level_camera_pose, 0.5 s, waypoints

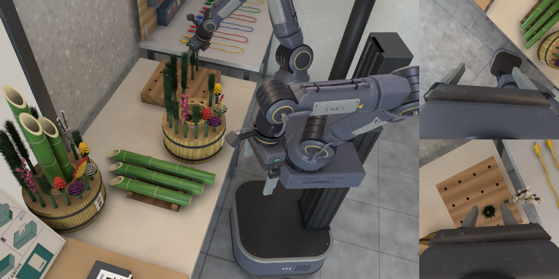R -46 947 1359, -35 90 26, 60 0 80, 52. L 141 709 541, -3 100 -1, -31 0 95, 110. Base. Camera 1142, 2 74 67, 100 -3 0
R488737590465590526560500580052 L535677385497600499469500595110 B500500500

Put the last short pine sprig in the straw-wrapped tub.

R489737590465590526560500580027
